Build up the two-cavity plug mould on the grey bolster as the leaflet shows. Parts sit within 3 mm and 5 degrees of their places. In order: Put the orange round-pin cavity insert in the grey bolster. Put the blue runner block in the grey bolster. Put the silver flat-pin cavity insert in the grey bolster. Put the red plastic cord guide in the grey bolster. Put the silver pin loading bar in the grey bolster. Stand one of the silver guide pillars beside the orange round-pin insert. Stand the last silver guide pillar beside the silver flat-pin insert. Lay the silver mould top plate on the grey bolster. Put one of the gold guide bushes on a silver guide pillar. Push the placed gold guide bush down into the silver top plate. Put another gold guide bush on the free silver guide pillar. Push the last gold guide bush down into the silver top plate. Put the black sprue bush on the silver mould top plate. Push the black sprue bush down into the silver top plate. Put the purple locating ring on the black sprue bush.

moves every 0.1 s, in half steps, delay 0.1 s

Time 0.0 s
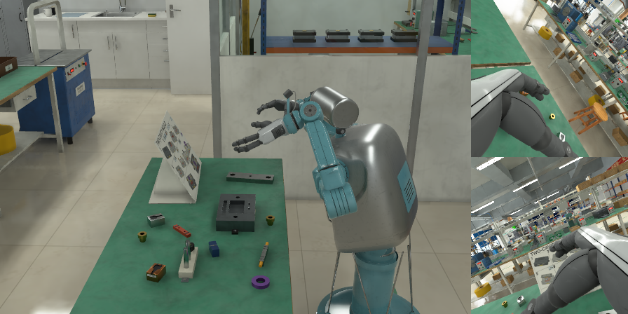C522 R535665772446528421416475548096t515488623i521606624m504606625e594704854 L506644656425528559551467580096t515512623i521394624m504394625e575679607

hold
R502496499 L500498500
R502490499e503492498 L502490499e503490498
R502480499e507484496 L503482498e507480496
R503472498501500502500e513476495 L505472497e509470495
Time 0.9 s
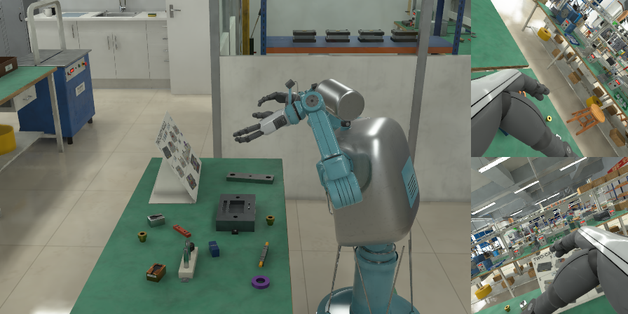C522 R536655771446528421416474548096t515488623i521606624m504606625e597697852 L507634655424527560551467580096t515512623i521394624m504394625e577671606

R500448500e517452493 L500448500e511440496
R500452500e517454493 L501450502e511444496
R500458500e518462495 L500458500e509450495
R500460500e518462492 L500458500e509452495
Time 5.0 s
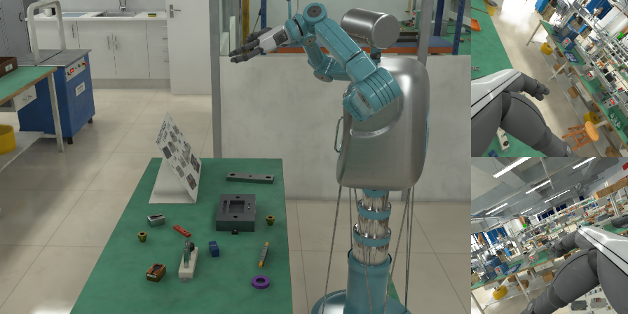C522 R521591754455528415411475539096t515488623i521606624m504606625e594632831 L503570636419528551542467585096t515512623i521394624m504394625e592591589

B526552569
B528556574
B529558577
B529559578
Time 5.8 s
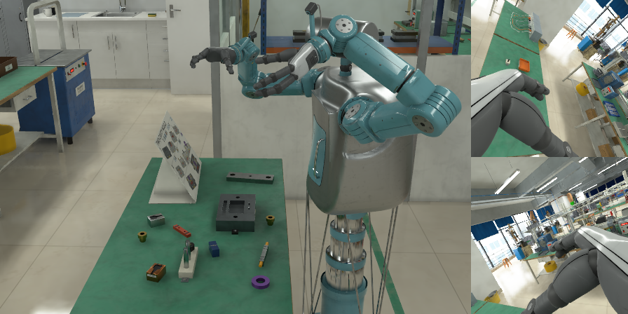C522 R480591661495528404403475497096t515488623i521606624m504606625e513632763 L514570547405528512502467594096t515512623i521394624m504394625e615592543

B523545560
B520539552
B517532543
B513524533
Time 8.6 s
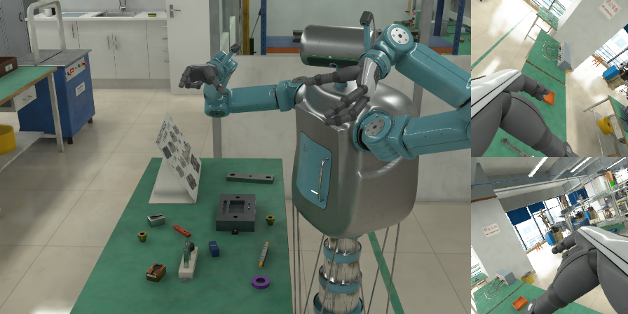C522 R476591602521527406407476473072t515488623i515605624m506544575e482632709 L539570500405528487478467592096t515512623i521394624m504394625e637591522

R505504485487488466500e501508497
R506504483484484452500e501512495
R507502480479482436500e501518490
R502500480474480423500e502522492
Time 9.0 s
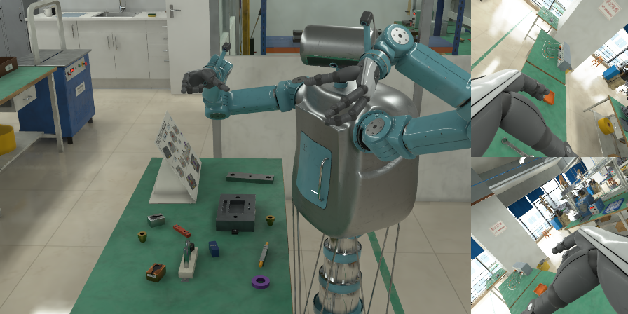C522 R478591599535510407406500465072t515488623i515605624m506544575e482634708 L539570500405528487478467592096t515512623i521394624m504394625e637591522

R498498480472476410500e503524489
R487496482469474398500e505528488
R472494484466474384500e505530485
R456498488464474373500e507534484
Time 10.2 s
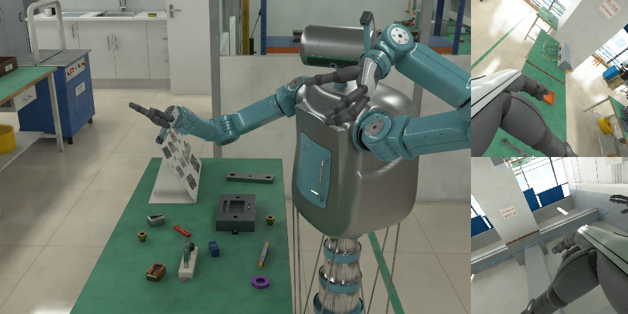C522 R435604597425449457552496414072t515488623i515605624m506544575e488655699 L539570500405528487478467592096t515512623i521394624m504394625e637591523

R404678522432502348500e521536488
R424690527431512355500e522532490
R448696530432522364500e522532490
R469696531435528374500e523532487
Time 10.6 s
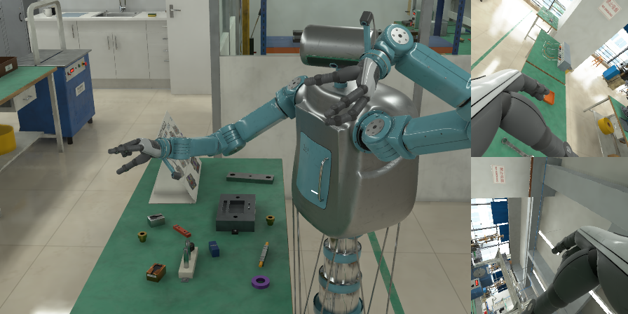C522 R412649603415537463489418443072t515488623i515605624m506544575e493663696 L539570500405528487478467592096t515512623i521394624m504394625e637591522

R486680524439538385500e521528476
R501656513447546399500e521524460
R518638503456550410500e521522451
R531624501463548422500e522520453
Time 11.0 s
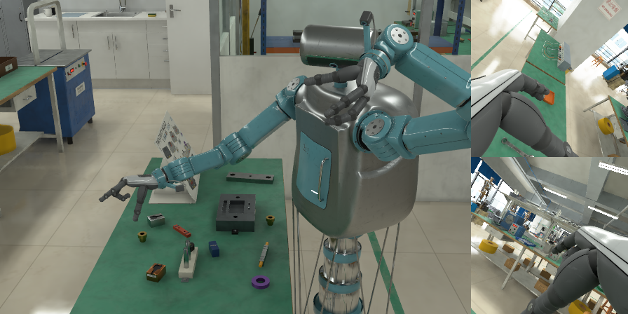C522 R412687607451576457419442491072t515488623i515605624m506544575e497669690 L539570500405528487478467592096t515512623i521394624m504394625e637591522

R538608499471544433500e520516459
R541590500479538443500e517510465
R540572498486532455500e514508471
R534552499490524467500e509506479
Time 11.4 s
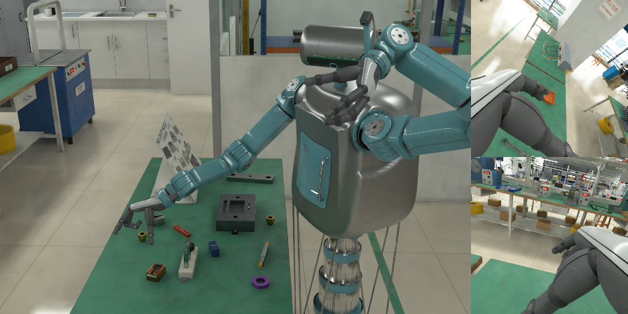C522 R421709607475584451404486526072t515488623i515605624m506544575e502673682 L539570500405528487478467592096t515512623i521394624m504394625e637591522

R522532499495516480500e506504487
R510516501499508489500
hold
hold
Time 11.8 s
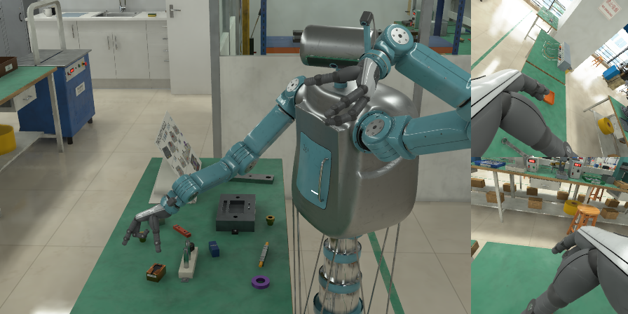C522 R425715607481585451407500536072t515488623i515605624m506544575e503674679 L539570500405528487478467592096t515512623i521394624m504394625e637592523

hold
hold
R519492512t500505502i500489502
R537488529t500511502i500483502
R555506544501498502500t500511501i500485501
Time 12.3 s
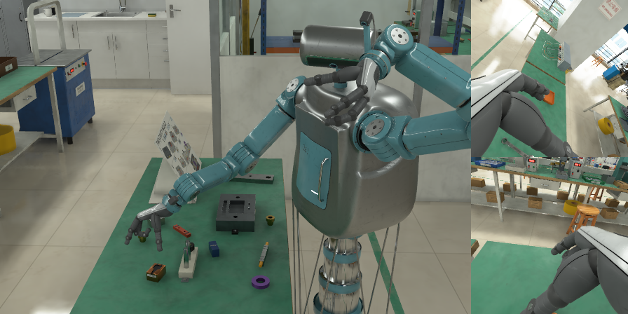C522 R427714608481585451407500536066t515490624i515599625m506544575e504674680 L539570500405528487478467592096t515512623i521394624m504394625e637592523

R559528547t500512500i500489500
R549544534t500510500i500491500
R530544517t500510500i500496500
R515528505t500502500i500500499
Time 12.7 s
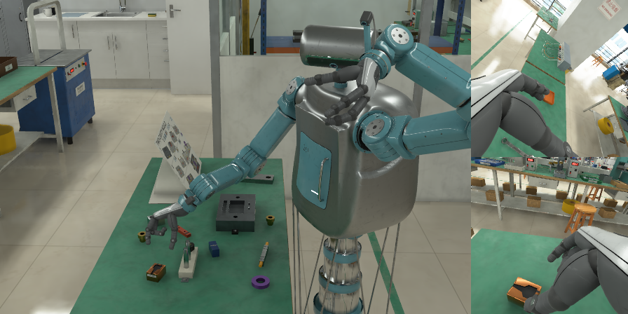C522 R438720616481585451406499535043t515505625i515583626m506544575e511682692 L539570500405528487478467592096t515512623i521394624m504394625e637592522

R505512501t500510500i501489499m500500498
R500502500t500500499i500498500m500500499
Rt500502500m500500501e495496503
Rt500501500m500500501
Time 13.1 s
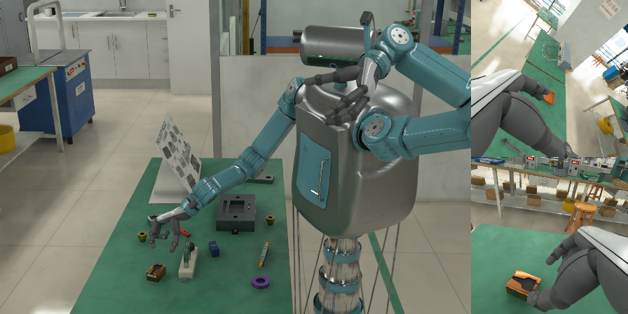C522 R439723616481585451406499535035t515511624i516578625m506544573e513683692 L539570500405528487478467592096t515512623i521394624m504394625e637592522

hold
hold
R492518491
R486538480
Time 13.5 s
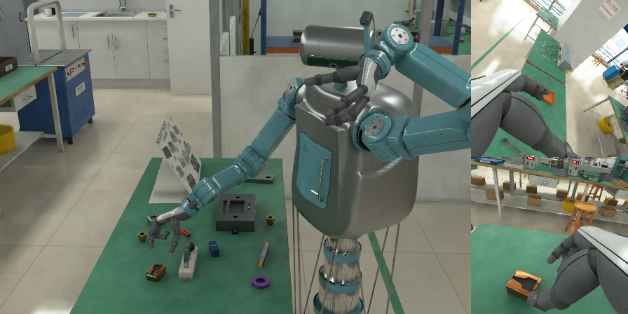C522 R439723616481585451406499535035t515512625i515581625m506544574e512683693 L539570500405528487478467592096t515512623i521394624m504394625e637592523

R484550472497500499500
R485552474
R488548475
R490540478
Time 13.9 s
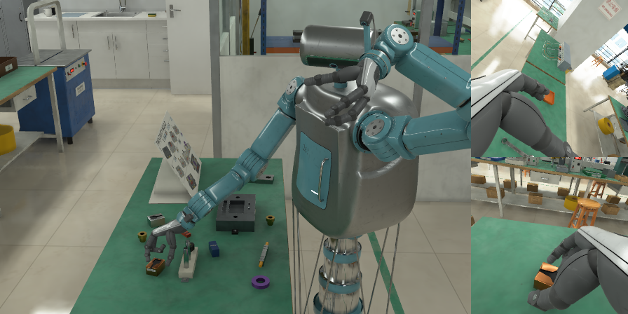C522 R436732612481585450406500535035t515513625i515581625m506544574e512682685 L539570500405528487478467592096t515512623i521394624m504394625e637591523

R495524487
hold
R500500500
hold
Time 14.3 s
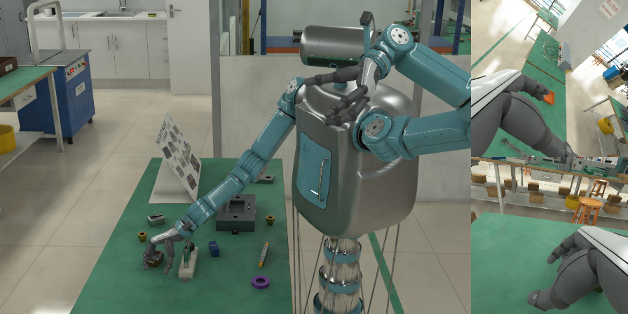C522 R435737609481584450406500535035t515513625i515581625m506544574e512681680 L539570500405528487478467592096t515512623i521394624m504394625e637591523

hold
R503480510
R508460523
R510454529e495504549
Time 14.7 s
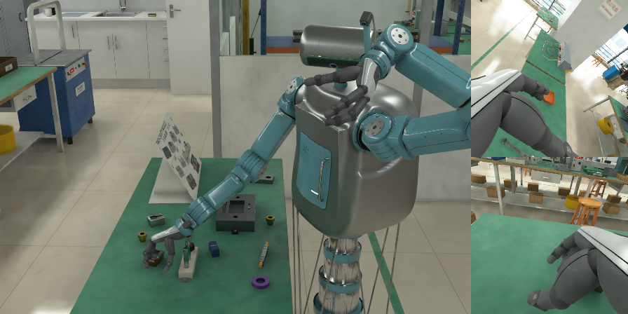C522 R435735610481584450406500535035t515513625i515581625m506544574e512681681 L539570500405528487478467592096t515512623i521394624m504394625e637592523

R509460525
R505474513
hold
hold
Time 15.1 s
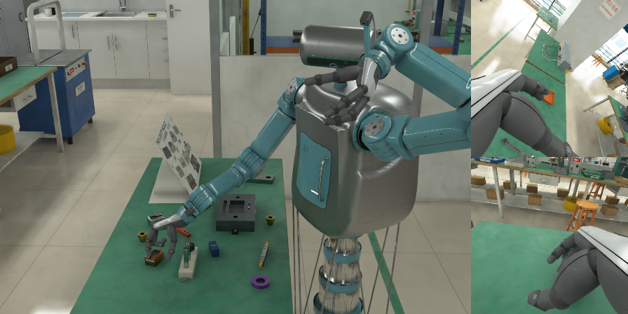C522 R437728614481584450406500535035t515513625i515581625m506544574e512682689 L539570500405528487478467592096t515512623i521394624m504394625e637592522

hold
R496482525500504500500
R493466552500508500500
R491474581502510499500
R488496592502512499500
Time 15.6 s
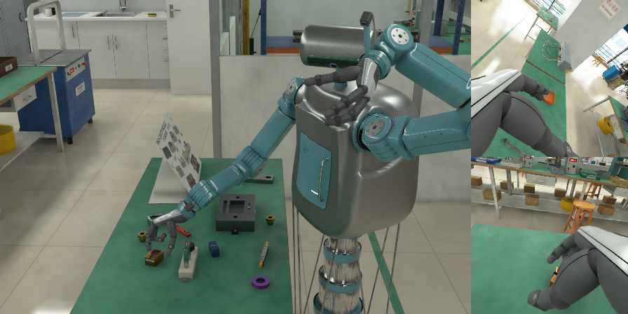C522 R436724619480585451408500538035t515513625i515581625m506544574e512682693 L539570500405528487478467592096t515512623i521394624m504394625e637592522

R486520580500512500500
R486532552500510500500e506500527
R492526526
hold
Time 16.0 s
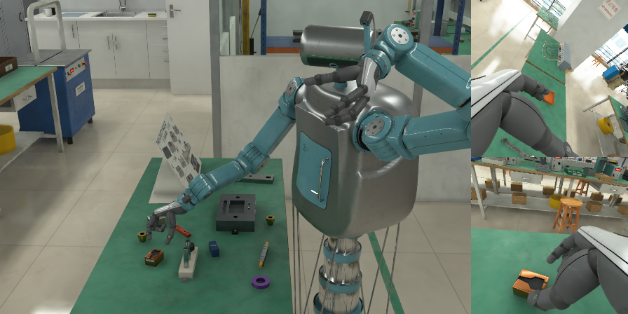C522 R433727635476585453411500545035t515513625i515581625m506544574e514683703 L539570500405528487478467592096t515512623i521394624m504394625e637592522

hold
hold
R495520487500496500500
R488538475500490500500
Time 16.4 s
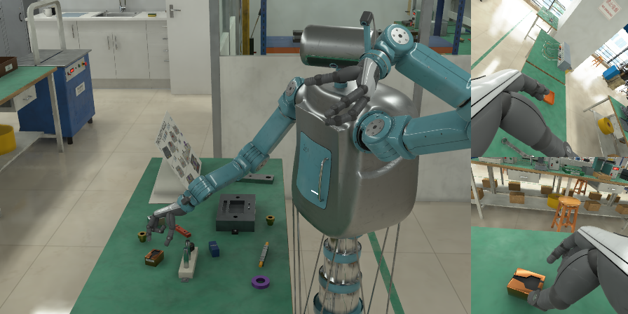C522 R433728636476585453411500546035t515513625i515581625m506544574e514683703 L539570500405528487478467592096t515512623i521394624m504394625e637592522

R485546469500488500500
R488540475500490500500
R496524484
hold
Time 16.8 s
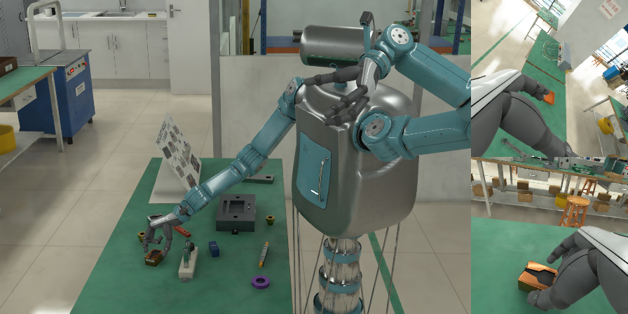C522 R431736631480585451408500539035t515513625i515581625m506544574e512683697 L539570500405528487478467592096t515512623i521394624m504394625e637591522

hold
hold
Rt500506500i500494500
Rt500511500i500489500
Rt500512500i500488500
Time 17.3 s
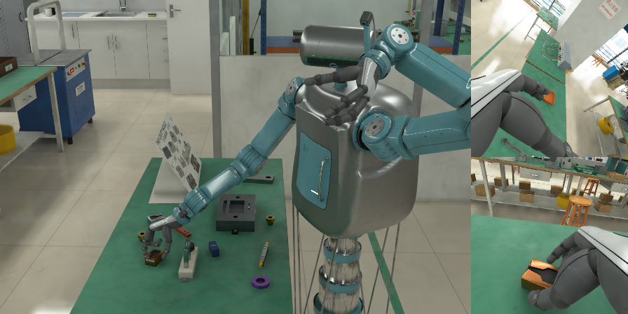C522 R430737630480585451408500539033t515514625i515580625m506544574e512683696 L539570500405528487478467592096t515512623i521394624m504394625e637591523

Rt500501500i500499500
Rt500503499i501495499m500500499
Rt500510497i501489497m500500497
Rt501516496i502484496
Rm500500497
R500494500t501516496i502483496m500500497
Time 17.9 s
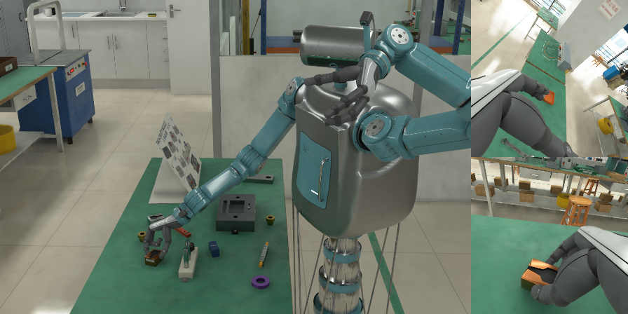C522 R430737630480585451408500539021t515522624i515572625m506544572e512683696 L539570500405528487478467592096t515512623i521394624m504394625e637592522

R500482500m500500497
R500464500498490501500m500500497
R502444499498474501500m500500497
R507434501501464502500
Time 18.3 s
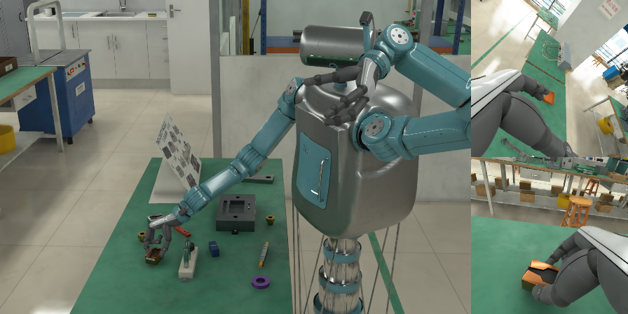C522 R431735630481585451407500537020t514522624i516572625m506544568e512682698 L539570500405528487478467592096t515512623i521394624m504394625e637592522

R516434500500460500500t503516497m500500497e470464561
R524440498498460501500e472460560
R529444498498460501500
R535448496500460500500m500501498
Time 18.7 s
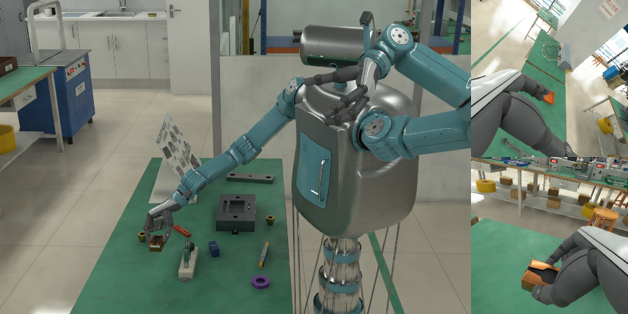C522 R434722630494585448401500511021t514522624i516571625m506544565e507676710 L539570500405528487478467592096t515512623i521394624m504394625e637591522

R540452498500460500500
R544458496499460498500
R547462494499460498500
R550464495500460500500
